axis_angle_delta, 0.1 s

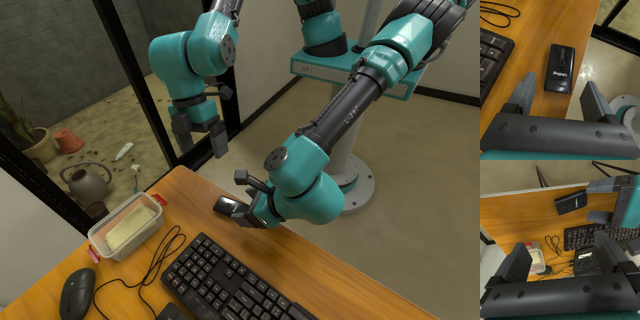R 837 -63 174, 17 24 -96, -16 96 21, 94. L 843 54 44, 16 -75 -64, -98 -22 1, 68. Camera 1068 278 526, -50 -50 -71, -62 77 -10

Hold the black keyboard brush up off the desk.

left position: 0.2 -1.1 -1.5; rotation: -0.07 -0.74 0.67 0.1
